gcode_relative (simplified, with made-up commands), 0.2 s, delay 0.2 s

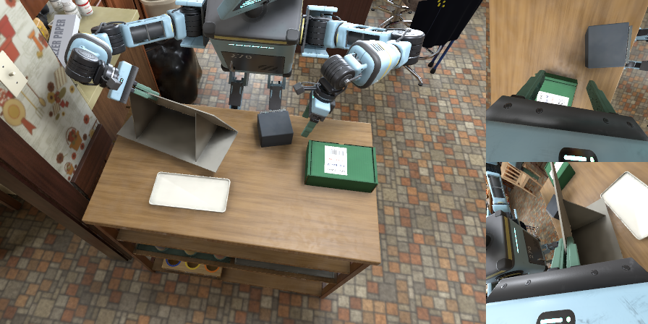R 532 -252 1154, -17 75 -64, 84 -23 -49, 3. L 501 225 1060, 14 -26 -95, -99 1 -15, 80. Base. Camera 1158 133 1879, -51 -9 -86, -15 99 -2

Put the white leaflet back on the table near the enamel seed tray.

T1 G91 G1 X10.5 Y12.3 Z-23.7 A0.3 B0.1 C4.8 S1.4
